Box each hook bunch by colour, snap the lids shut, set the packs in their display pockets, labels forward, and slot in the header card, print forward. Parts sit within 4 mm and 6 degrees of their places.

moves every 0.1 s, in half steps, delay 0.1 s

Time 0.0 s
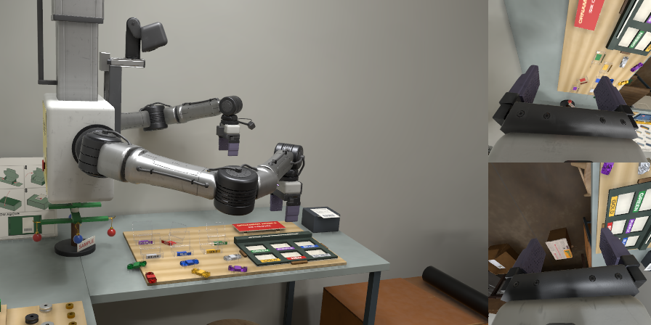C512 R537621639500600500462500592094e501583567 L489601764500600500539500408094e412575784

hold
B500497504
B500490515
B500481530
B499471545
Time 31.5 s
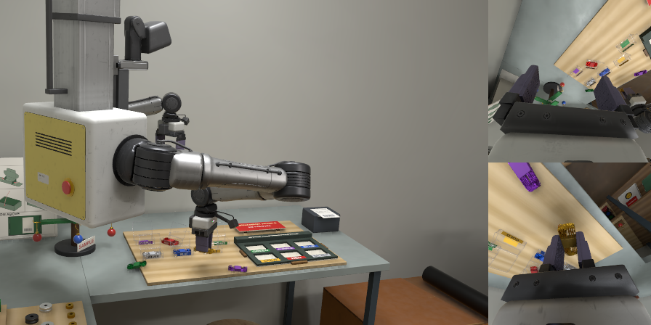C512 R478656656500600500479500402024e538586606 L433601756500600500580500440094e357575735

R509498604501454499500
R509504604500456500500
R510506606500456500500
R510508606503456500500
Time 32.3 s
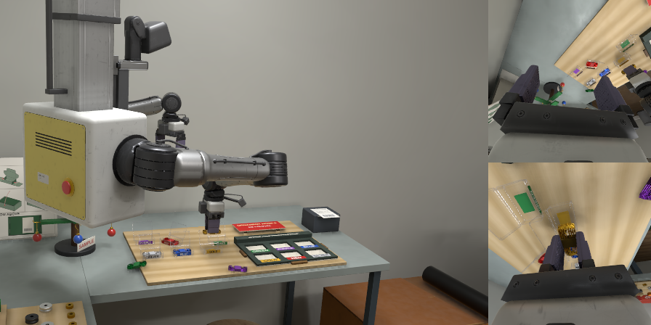C512 R481656696500600499536499407024e524584630 L433601756500600500580500440094e357575735

hold
hold
R500502497
hold
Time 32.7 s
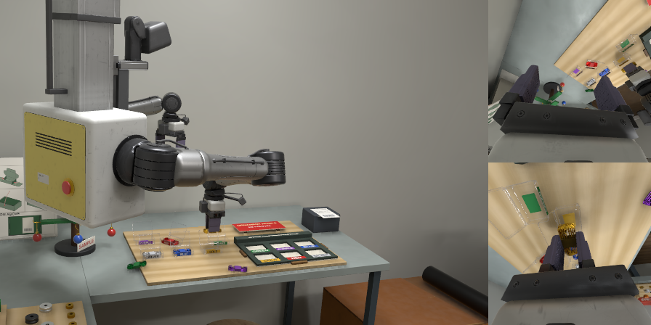C512 R481656697500600500538500408024e522584632 L433601756500600500580500440094e357575735

hold
R500502500
hold
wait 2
R500530500
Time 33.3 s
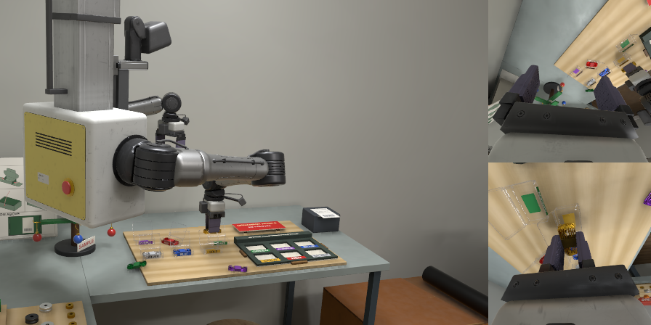C512 R481657697500600500538500407024e522584632 L433601756500600500580500440094e357575735

R500558500
R499570499
R497558500
R500544500
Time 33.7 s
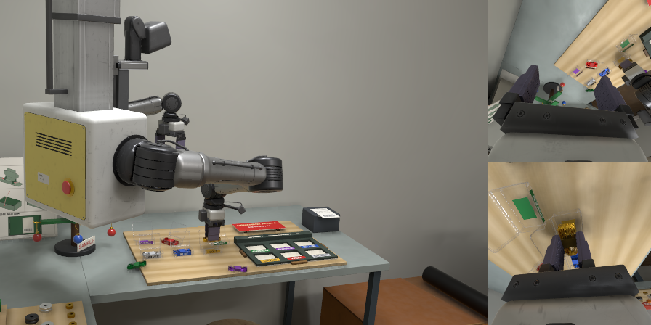C512 R481666697500600500538500407024e521590633 L433601756500600500580500440094e357575735

R501528501500500500510
R500514500500498500504
hold
hold
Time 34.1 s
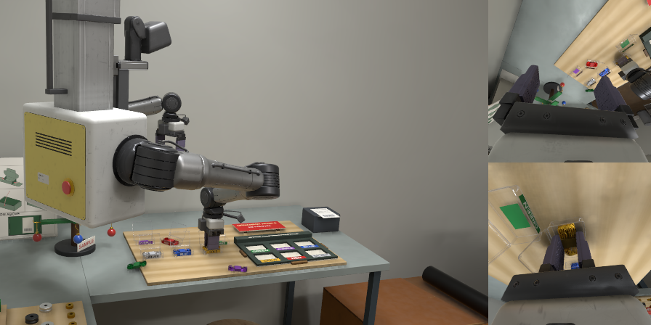C512 R481673697500600500538500408024e519594633 L433601756500600500580500440094e357575735

hold
hold
hold
hold
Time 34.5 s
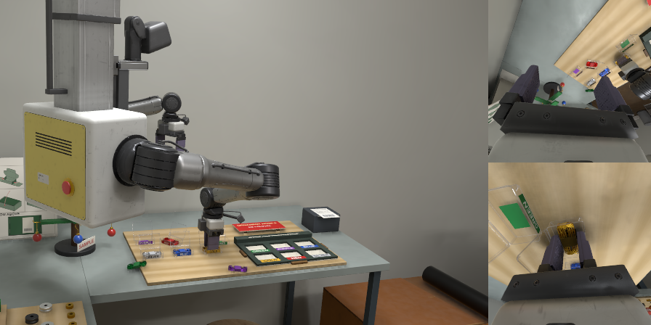C512 R481673697500600500539500408027e519594633 L433601756500600500580500440094e357575735

hold
hold
hold
R501498501
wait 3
R500500500500500500494
hold
hold
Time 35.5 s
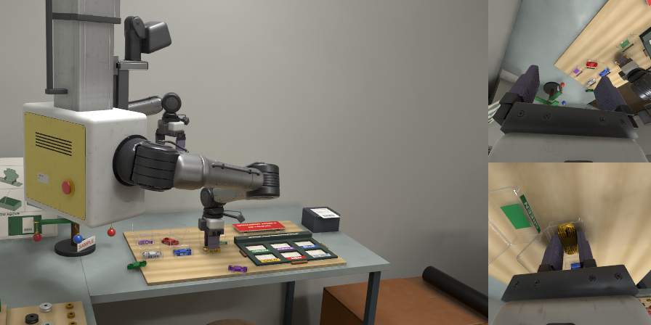C512 R481672697500600500539500408027e519594633 L433601756500600500580500440094e357575735

hold
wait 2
R500496500
R500472500e507480498
R502450494500504500500e515462495
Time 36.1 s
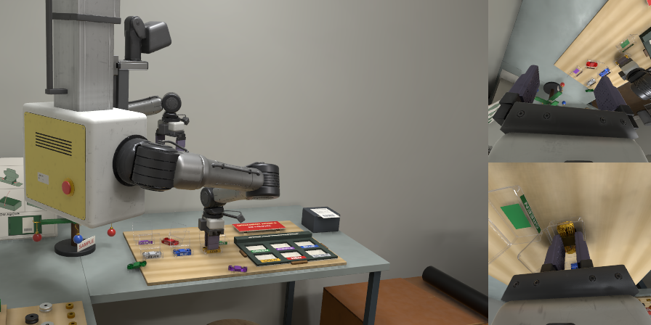C512 R481672697500600500539500408021e519594633 L433601756500600500580500440094e357575735

R523452465501514501500
R547470432500524500519
R563490406500530500500
R566502398500532500500
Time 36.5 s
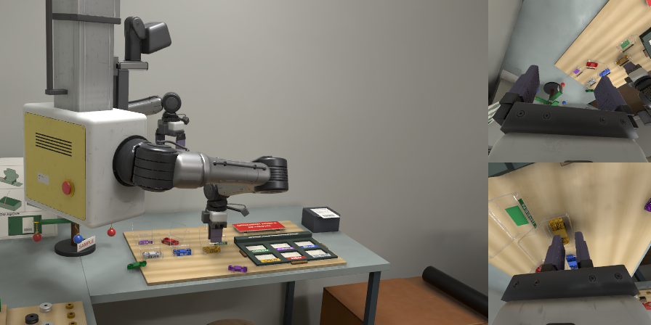C512 R486664691500600500530500405021e526587626 L433601756500600500580500440094e357575735

R566510398499532501500e555490402
R564510401499530501500
R557508415500524500500
R547508429500520500500
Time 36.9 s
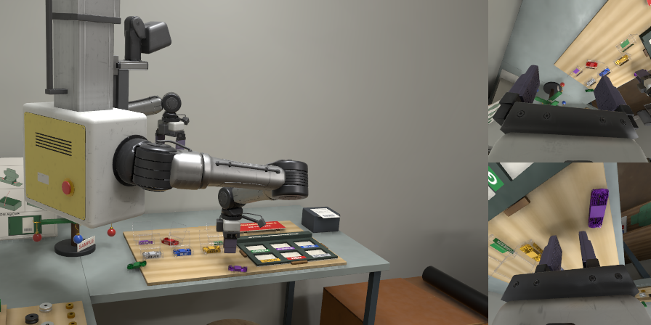C512 R499665671500600501509501400037e538585606 L433601756500600500580500440094e357575735

R526504459
R508502485497504500500
hold
hold
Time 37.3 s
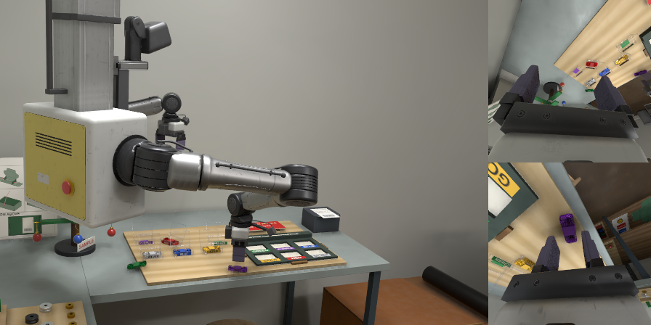C512 R506666660500600500499500400040e542585596 L433601756500600500580500440094e357575735

R501522501
R503542500
R500546500
R500532500
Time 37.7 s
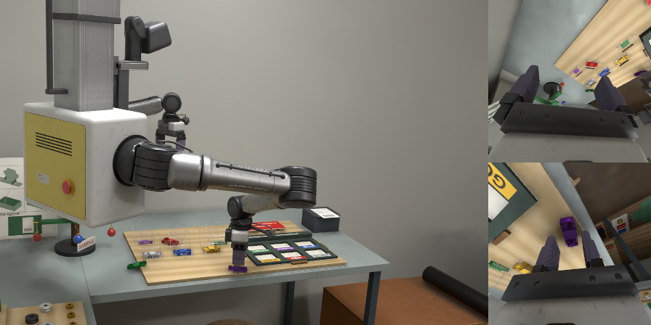C512 R506670661500600499499499400040e541588597 L434601756500600500580500440094e357575735

R500516500
hold
hold
R500500500500500500481
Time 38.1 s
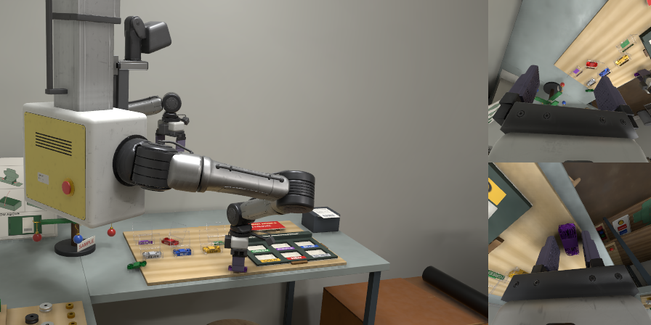C512 R506674661500600500499500400040e540590597 L433601756500600500580500440094e357575735

hold
R500500500
hold
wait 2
R500496500
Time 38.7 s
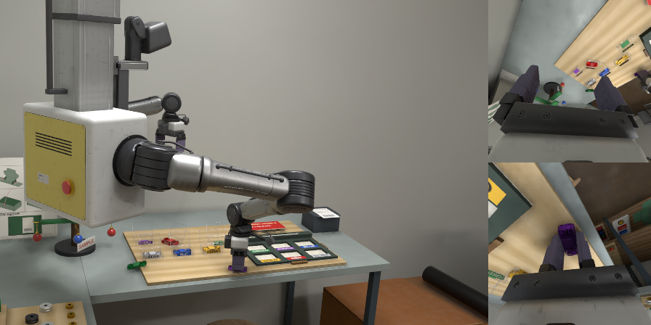C512 R506674661500600500499500400024e540590597 L433601756500600500580500440094e357575735

R500478500
R499456501
R493432505501496499500e507458498
R482418511500492500500
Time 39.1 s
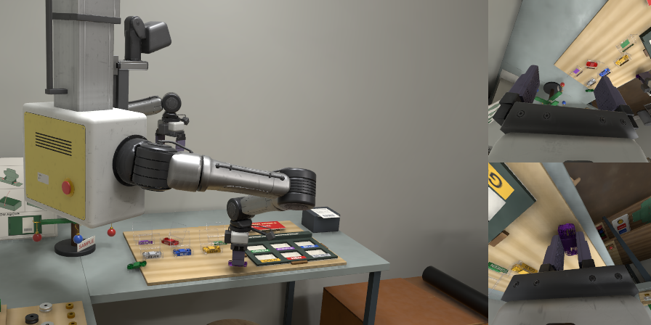C512 R505668661500600500500500400024e541588597 L433601756500600500580500440094e357575735

R457424524500488500500
R431442538499486501500
R412468548500486500500
R405486552500488500500e464502586
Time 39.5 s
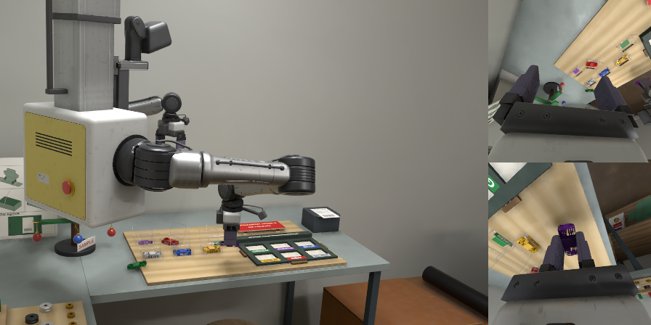C512 R495654667500600500508500400024e540581602 L433601756500600500580500440094e357575735

R405498552500488500500e457506587
R405500552501490501500e451504588
R405500552501490501500
R404502551500490500500
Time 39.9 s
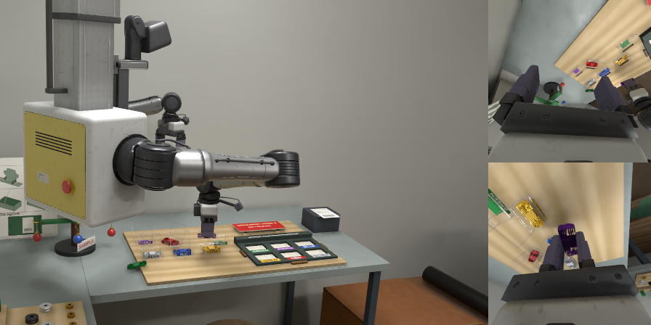C512 R476654677500600500516500401024e532581620 L433601756500600500580500440094e357575735

R405498552500488500500
R405500552500488500500
R405500552500490500500
R405502552500490500500
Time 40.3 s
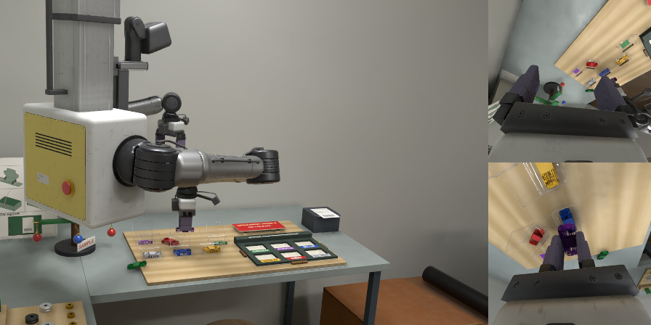C512 R456653688500600500524500403024e518584636 L433601756500600500580500440094e357575735

R405500552501490501500e416508564
R405498552501488501500e417502557
R405500552501488501500
R407504551500488500500
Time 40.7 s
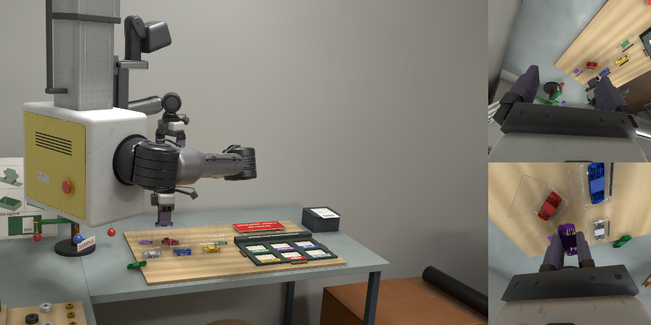C512 R437653699500600500531500405024e502586649 L433601756500600500580500440094e357575735

R416512543500490500500
R434518535501492499500
R466516520503494500500
R489506506
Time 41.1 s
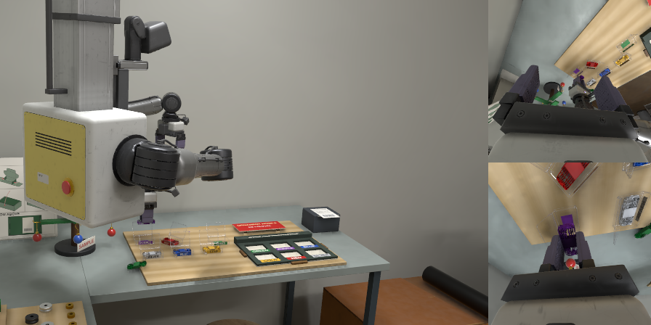C512 R421656707500600500538500407024e484589658 L433601756500600500580500440094e357575735

hold
hold
R500530500
R500558500
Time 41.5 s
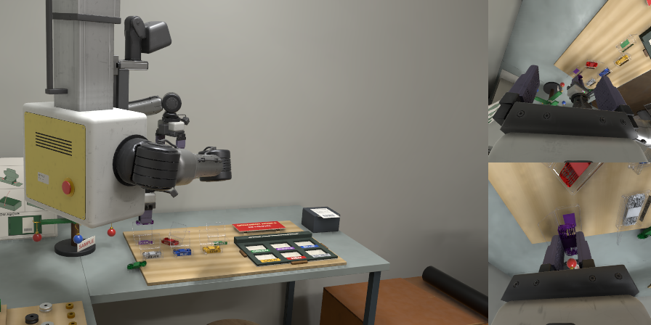C512 R421657707500600501538501408024e483590658 L433601756500600500580500440094e357575735

R500570497e483538498
R500558497e486528498
R500544500
R501530501500500500510
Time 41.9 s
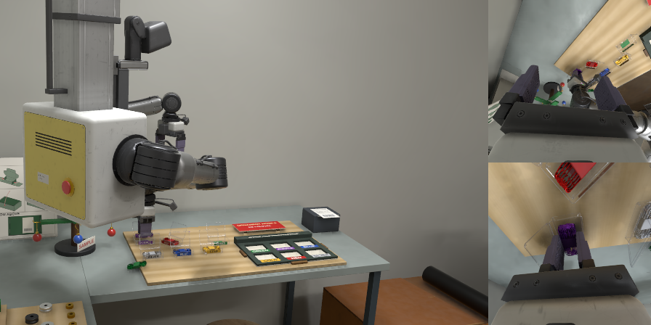C512 R421670707500600500538500408024e480596657 L433601756500600500580500440094e357575735

R500514500500500500504
hold
hold
hold
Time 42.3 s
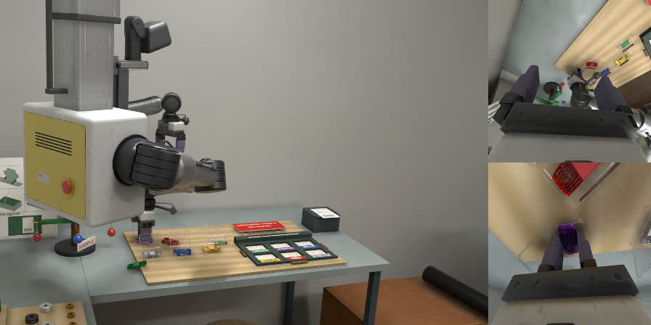C512 R421672707500600500538500408028e479599657 L433601756500600500580500440094e357575735

hold
R500500500
hold
hold
hold
hold
R500500500500500500494
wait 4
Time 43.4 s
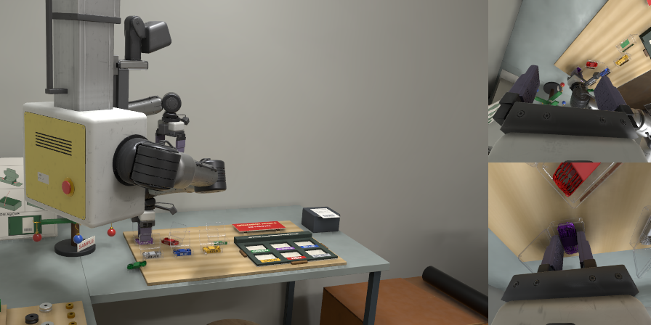C512 R421672707500600500538500408024e479599657 L433601756500600500580500440094e357575735

hold
R500486500
R500460500
R509434502
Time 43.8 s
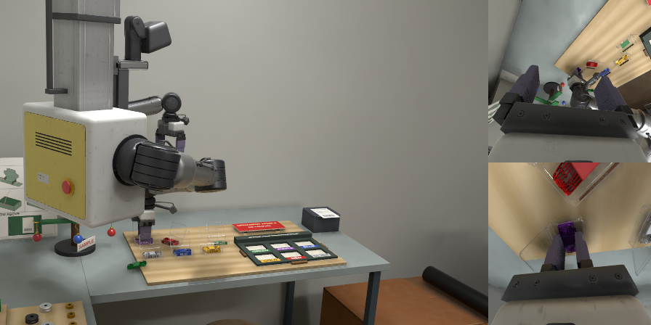C512 R420671707500600500538500408021e479598657 L433601756500600500580500440094e357575735

R526418504
R551426506500500500479
R578452508e556464485
R598480510e565474475
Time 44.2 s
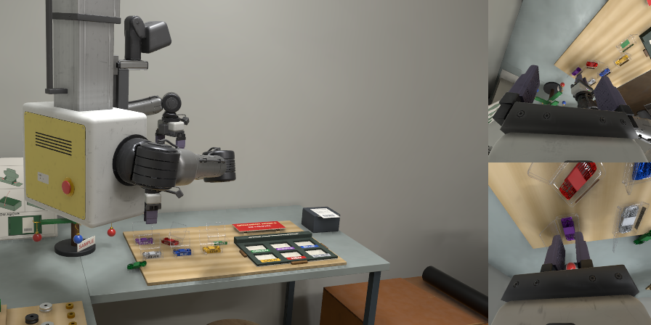C512 R427656708500600501538501408021e486590657 L433601756500600500580500440094e357575735

R607496509
R607504509
R607506509
R607508512
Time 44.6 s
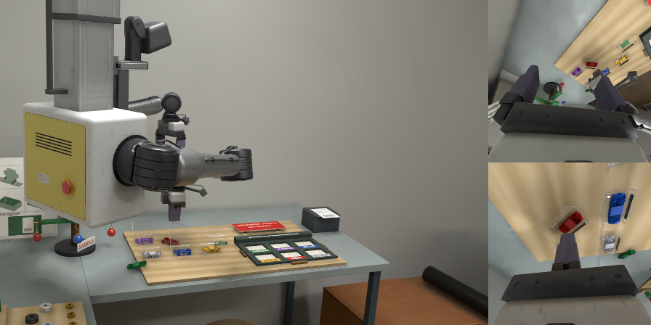C512 R449655710500600501539501408000e499587651 L433601756500600500580500440094e357575735

R607506512
R598506510
R584504508e529496480
R555504504
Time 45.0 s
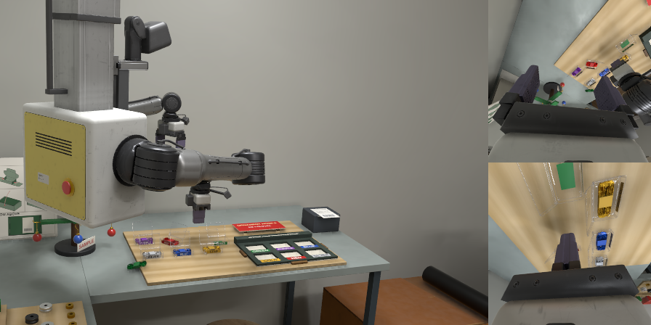C512 R470656712500600500539500408000e508587645 L433601756500600500580500440094e357575735

R524500503
hold
R499500501
hold
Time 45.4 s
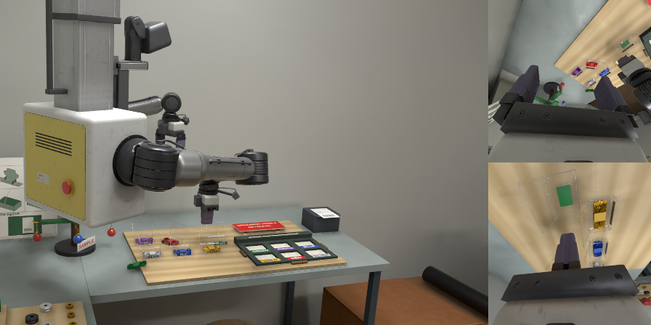C512 R475656713500600500539501408000e511587643 L433601756500600500580500440094e357575735

R500510500
R500528500
R503532487
R512518468
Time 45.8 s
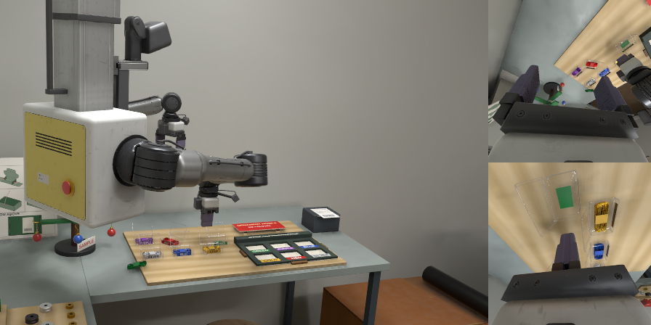C512 R475660713500600500538500408000e510588643 L433601756500600500580500440094e357575735

R516504464
R511500478
hold
hold
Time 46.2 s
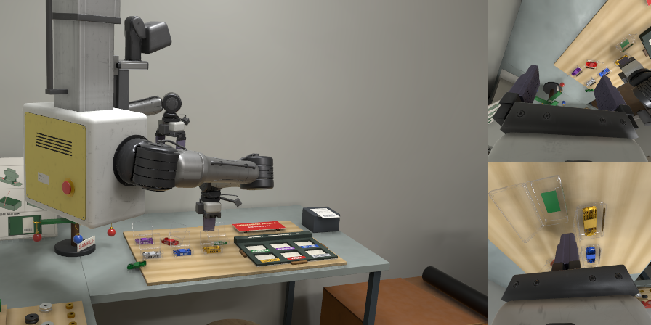C512 R478661707500600501538501408000e514589639 L434601756500600500580500440094e357575735

hold
hold
R501480499
R496464496500502500500
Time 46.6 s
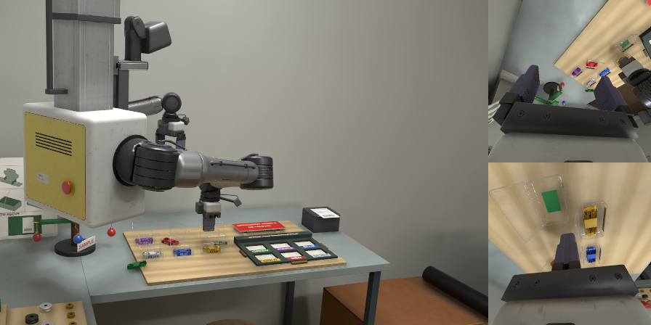C512 R477661707500600500539500408000e514589639 L433601756500600500580500440094e357575735

R473462476501506496500e510468498
R446476449504510493540e511474494
R425492428505512491500e507484495
R416504420508514491500e497496503
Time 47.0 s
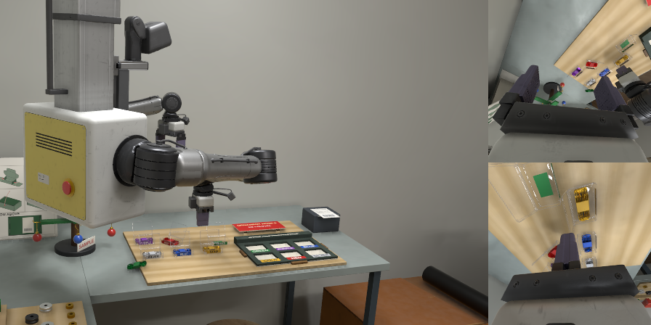C512 R470654701503600503534501406000e516584638 L433601756500600500580500440094e357575735

R415512419508514491500e488504511
R415512419507514493500e478508518
R415510419505514491500
R415512419505514491500
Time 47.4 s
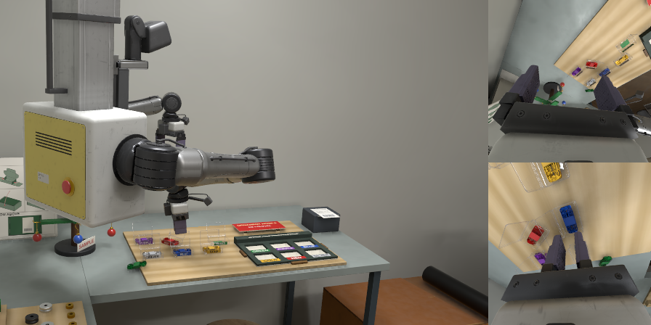C512 R453656684510599507525504403024e515584640 L433601756500600500580500440094e357575735

R415512419505514491500
R415512419505514491500
R415514419507514493500
R418520421508514491500
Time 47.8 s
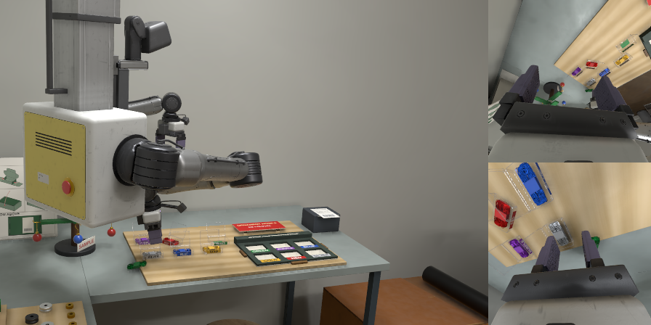C512 R435658667518598510516507401040e506589646 L433601756500600500580500440094e357575735

R434536436506514490500
R452546455505512491500
R475534477
hold
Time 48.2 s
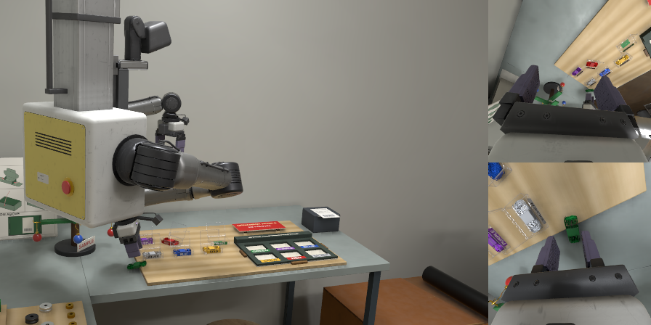C512 R423666655525596513507511401040e491599652 L433601756500600500580500440094e357575735

hold
hold
R506522502500502500500
R512542505
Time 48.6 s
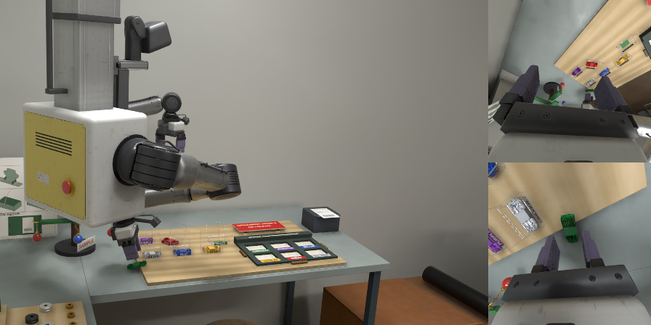C512 R422667655525596513507511401040e490601652 L433601756500600500580500440094e357575735

R513546503
R509530502
R504516501
R501506501
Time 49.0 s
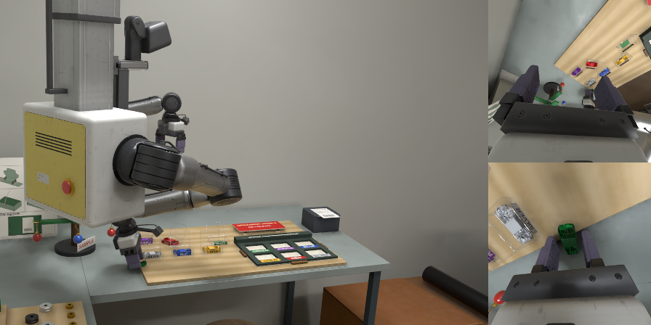C512 R425675655525596513506511401040e491605650 L433601756500600500580500440094e357575735

hold
R500500500500502500481
hold
hold
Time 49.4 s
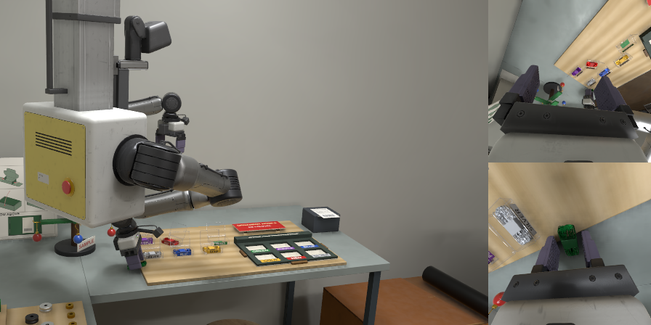C512 R425675656525596512505511401040e491605650 L433601756500600500580500440094e357575735

hold
hold
hold
R500496500
R500478500500500500497
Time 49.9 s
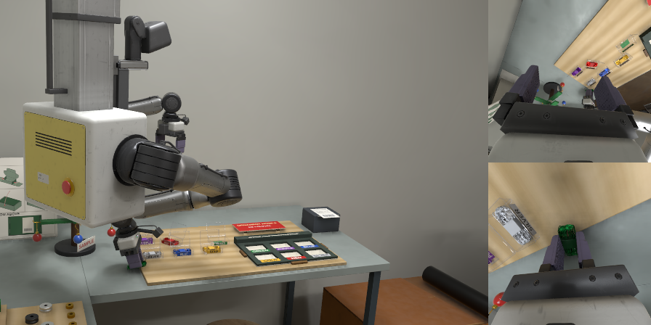C512 R425675656525596512505511401024e491605650 L433601756500600500580500440094e357575735

R501456501500498500500e505468510
R505430507497496503500
R514414515496492504500
R533420535496488507500
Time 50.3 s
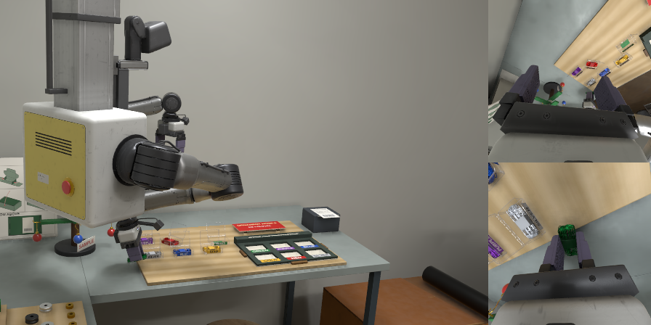C512 R425667656524596512507511401024e492600651 L433601756500600500580500440094e357575735

R554438554495486509500
R569464570493488507500
R577486576493490507500
R578500580493490507500
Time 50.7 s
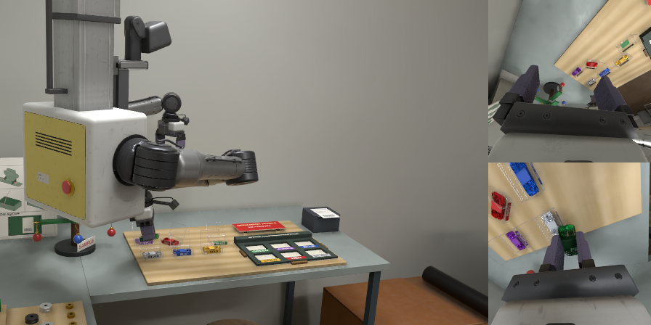C512 R434653666518598510515508401024e504588648 L433601756500600500580500440094e357575735

R580502579496490507500
R580500579496490507500
R580500579496490507500
R580500579495490506500
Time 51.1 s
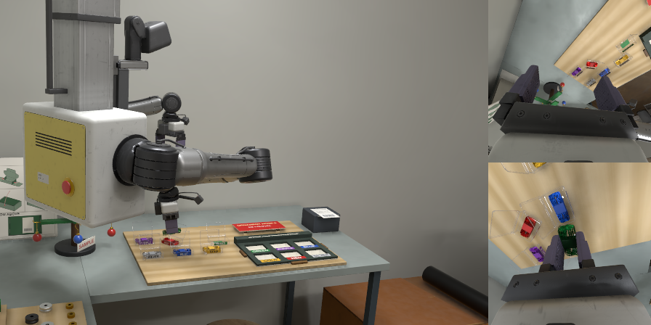C512 R451653682512599507521505402024e514584641 L433601756500600500580500440094e357575735

R580500579495490506500
R580500579496490507500e505494497
R578500578496490507500
R578500578496488507500
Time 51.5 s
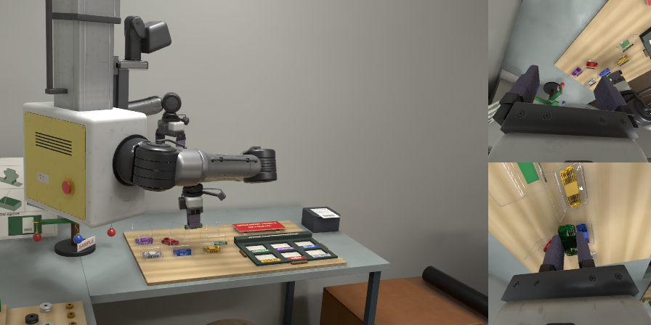C512 R467654698506600504528502404024e516583638 L433601756500600500580500440094e357575735

R575502578495488506500
R568512568495490506500
R553520552496492504500
R530516529
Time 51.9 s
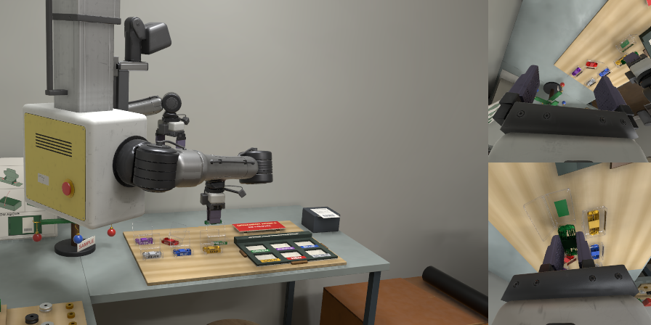C512 R483654714501600500535500406024e513586641 L433601756500600500580500440094e357575735

R509508511500498500500
R499502501
hold
hold
